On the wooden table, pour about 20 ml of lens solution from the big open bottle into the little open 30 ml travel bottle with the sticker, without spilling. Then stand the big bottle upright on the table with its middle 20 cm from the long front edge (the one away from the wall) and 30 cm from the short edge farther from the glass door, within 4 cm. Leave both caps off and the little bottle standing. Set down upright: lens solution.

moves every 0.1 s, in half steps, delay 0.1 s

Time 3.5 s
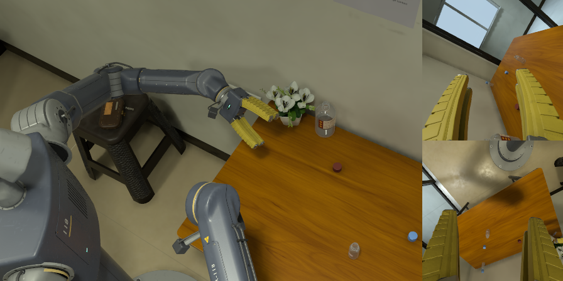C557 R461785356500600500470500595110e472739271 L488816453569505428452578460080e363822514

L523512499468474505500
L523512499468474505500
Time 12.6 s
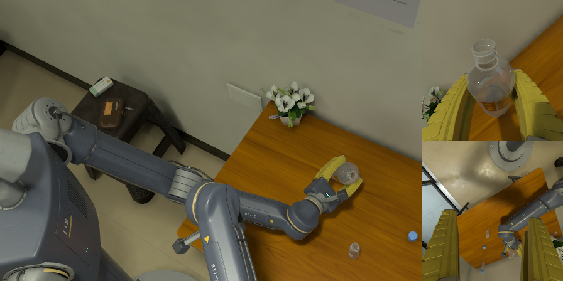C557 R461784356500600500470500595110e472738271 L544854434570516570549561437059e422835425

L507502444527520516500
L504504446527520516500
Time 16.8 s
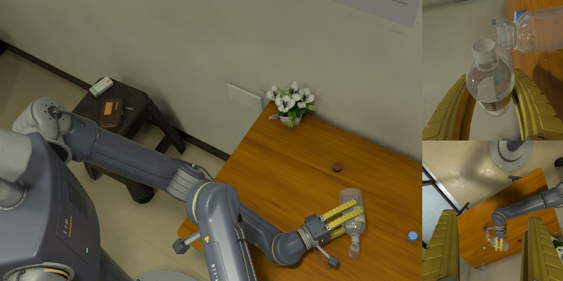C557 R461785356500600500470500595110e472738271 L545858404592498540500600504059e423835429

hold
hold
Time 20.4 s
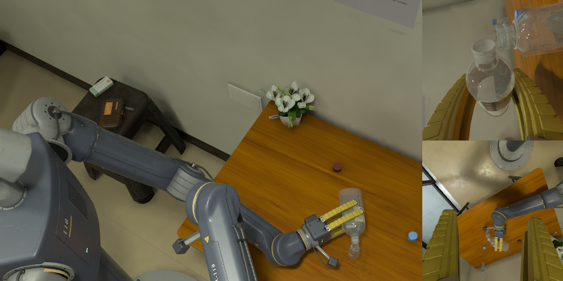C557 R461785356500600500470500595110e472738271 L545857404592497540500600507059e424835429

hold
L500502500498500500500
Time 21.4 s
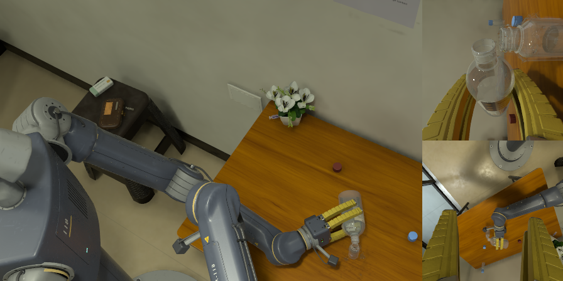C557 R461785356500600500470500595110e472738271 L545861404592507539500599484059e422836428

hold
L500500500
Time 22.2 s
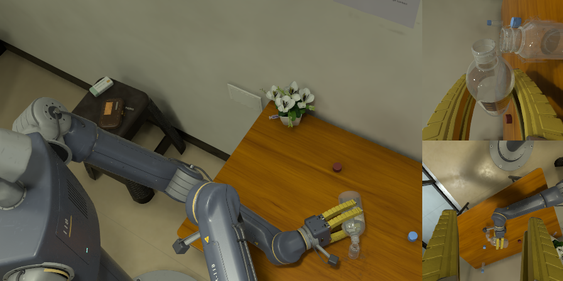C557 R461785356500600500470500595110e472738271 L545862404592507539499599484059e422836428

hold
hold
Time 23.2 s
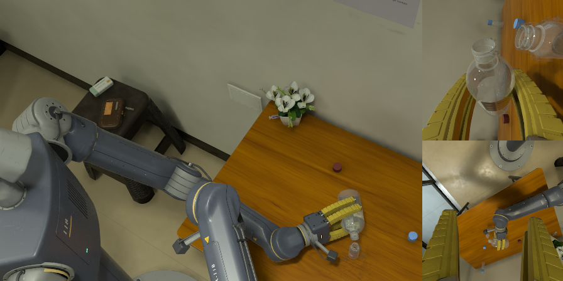C557 R461785356500600500470500595110e472739271 L544859405592514537498595469059e419838432

L470486504465502502500
L460490503462502504500
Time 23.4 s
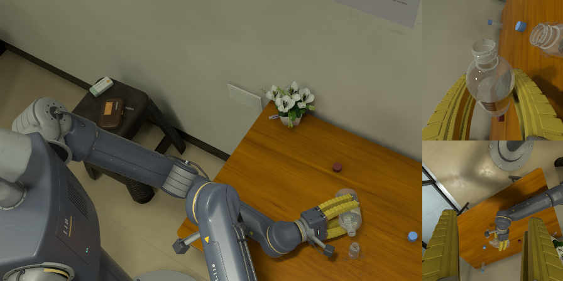C557 R461785356500600500470500595110e472739271 L541858406592519534497590457059e416840435

L455492500462502504500
L455494500464502504500
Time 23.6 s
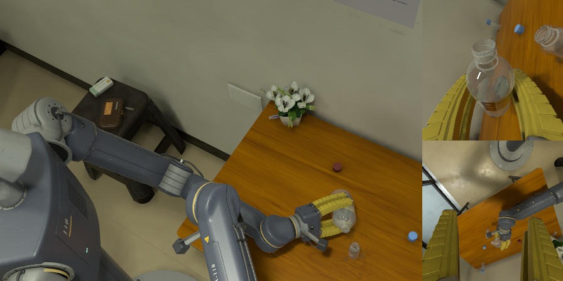C557 R461785356500600500470500595110e472739271 L536857406592525530495584445059e411843437

L455496500465502502500
L453494499465504502500
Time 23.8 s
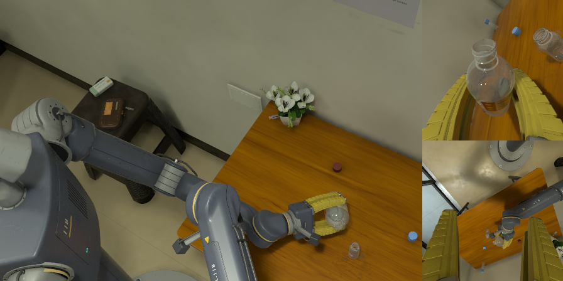C557 R461785356500600500470500595110e472739271 L532856406592530526493576435059e407846439

L453494499464504504500
L453494499464504504500
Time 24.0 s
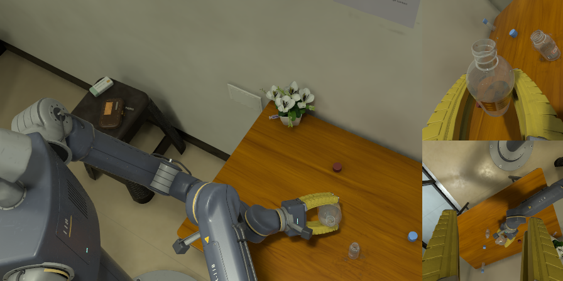C557 R461785356500600500470500595110e472739271 L526856406592535520491566426059e402849442

L455494500464502504500
L453494499464502504500
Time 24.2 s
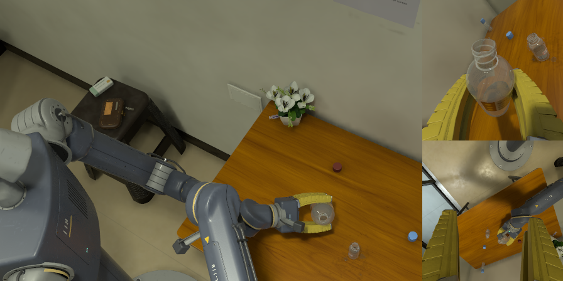C557 R461785356500600500470500595110e472739271 L522855406591538514489556418059e397851444

L453494498464502504500
L455494500464504504500
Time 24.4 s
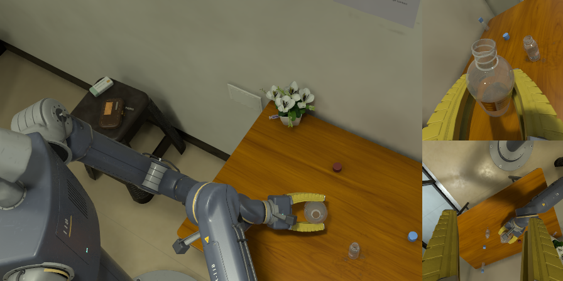C557 R461785356500600500470500595110e472739271 L515854405591542507487541410059e392852445

L455494500462504504500
L455494500462504504500
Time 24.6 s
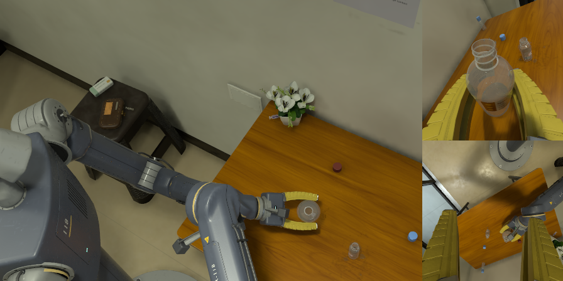C557 R461785356500600500470500595110e472739271 L511854405590543499485528405059e388854448

L453496499465502502500
L453508499464502504500
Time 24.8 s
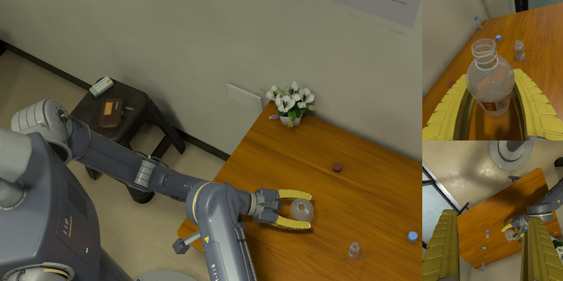C557 R461785356500600500470500595110e472739271 L507853405590544495485519403059e383855450

L457522498466502505500
L469540501475502502500
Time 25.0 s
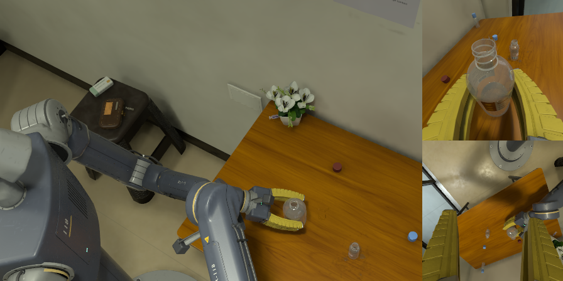C557 R461785356500600500470500595110e472739271 L503855405589544488484507402059e378856452

L482552500485502501500e465506510
L492548500e477504501
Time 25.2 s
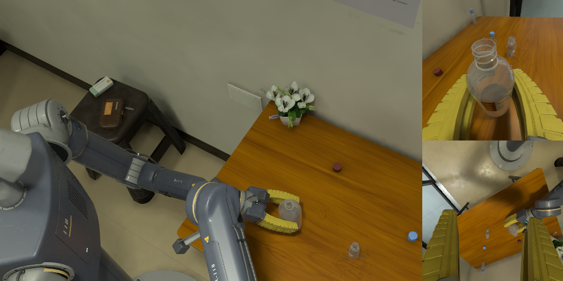C557 R461785356500600500470500595110e472739271 L500861405589544485483500401059e374856454

L498532500
L500514500
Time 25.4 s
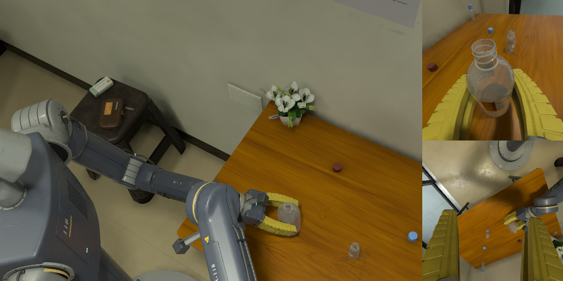C557 R461785356500600500470500595110e472738271 L500864405589544485483500401059e373857453

L500506500
hold
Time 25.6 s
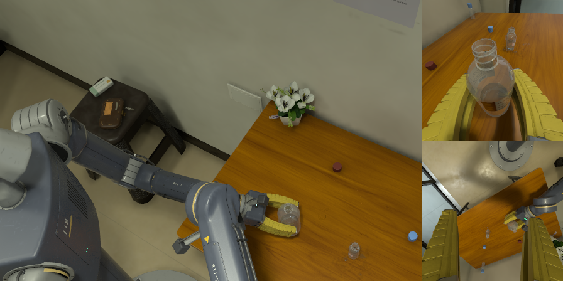C557 R461785356500600500470500595110e472738271 L500865405589544485483500401059e373857453

hold
L500502500500500500532
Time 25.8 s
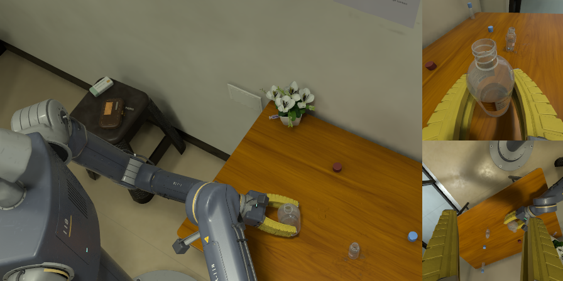C557 R461785356500600500470500595110e472738271 L500865405589544485483500401059e373857453

hold
hold
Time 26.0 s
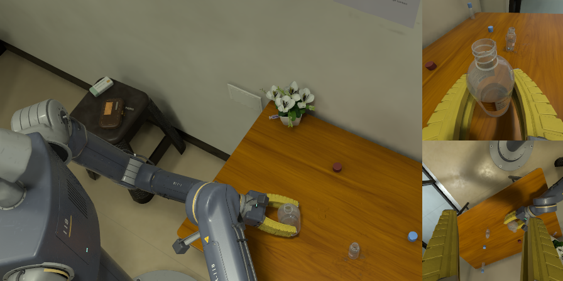C557 R461784356500600500470500595110e472738271 L500865405589544485483500401059e373857453

hold
hold
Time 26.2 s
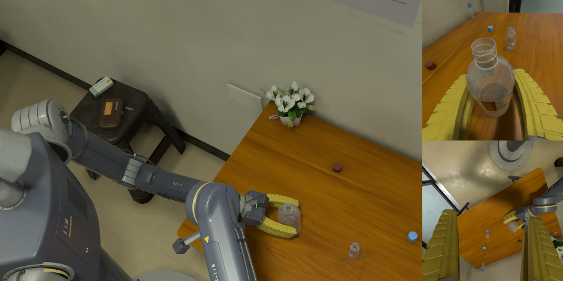C557 R461785356500600500470500595110e472738271 L500865405589544485483500401078e373857453

hold
hold
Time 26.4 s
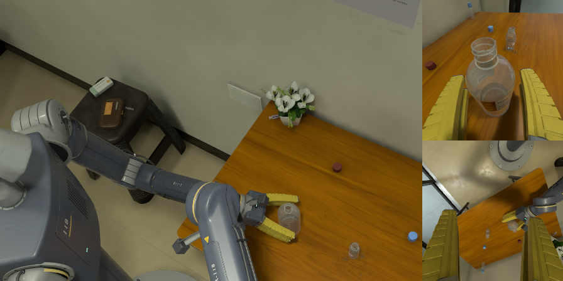C557 R461784356500600500470500595110e472738271 L500865405589544485483500401092e373857453

hold
L492494500
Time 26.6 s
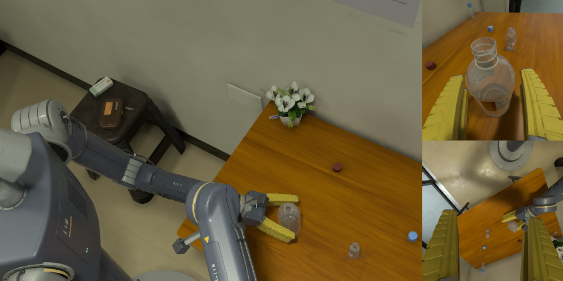C557 R461784356500600500470500595110e472738271 L500865405589544485483500401092e373857453

L479488503
L457474507
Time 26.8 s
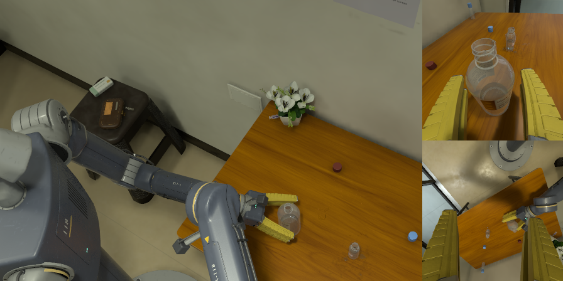C557 R461785356500600500470500595110e472738271 L498864405589544485483500401092e371857454

L440458511
L432444511e454504514
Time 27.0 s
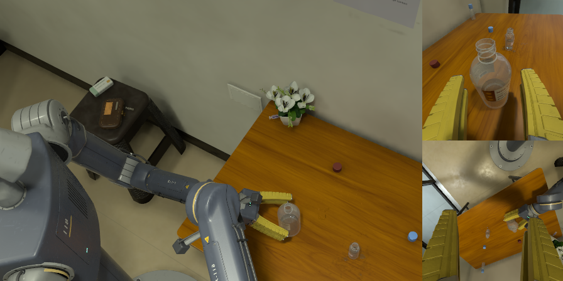C557 R461785356500600500470500595110e472739271 L492860406589544485483500401092e367857456

L438434512e461502508
L451436509e474502504
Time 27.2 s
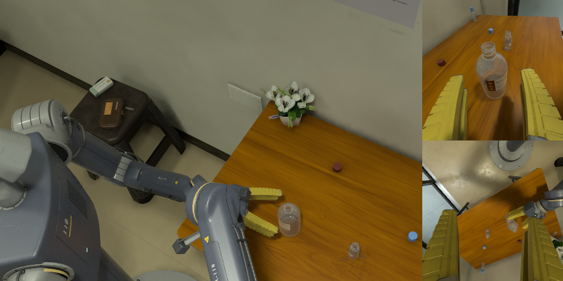C557 R461785356500600500470500595110e472739271 L484851408589544485483500401092e363858457

L466450507e487500503
L481472504e494500501
